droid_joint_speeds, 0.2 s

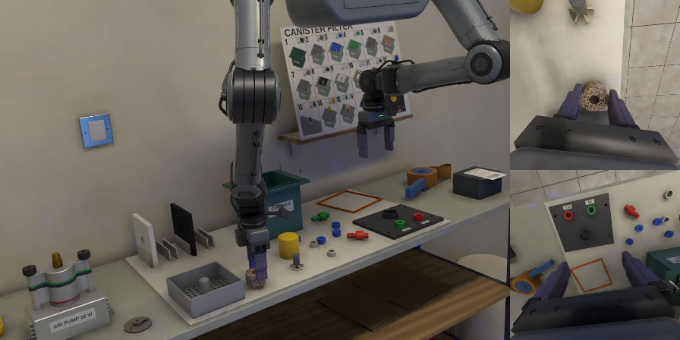R joints -41 5 -5 128 2 -86 5, 195 -230 238, 0 0 -100, 0 100 0, 94. L joints -40 24 -16 93 -10 -48 111, 93 274 46, 0 0 -100, -97 25 0, 47. Torso joints 733. Base. Camera -977 865 651, 84 -48 -27, -52 -85 -9

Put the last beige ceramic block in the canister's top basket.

[0.01, -0.01, 0.01, 0.00, 0.00, -0.01, -0.01, 0.00, -0.07, 0.14, -0.06, 0.56, -0.09, -0.46, -0.12, 0.57, 0.000, 0.000, 0.000, 0.00]
